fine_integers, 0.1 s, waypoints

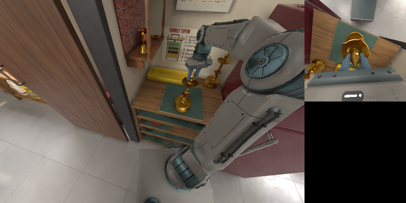R 496 -110 298, 0 0 -100, -15 99 0, 29. Base. Camera 1 147 671, 65 -2 -76, -4 -100 0
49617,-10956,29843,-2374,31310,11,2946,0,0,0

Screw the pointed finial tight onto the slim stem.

49664,-10938,29847,8471,30233,-3,0,-2,-1,9
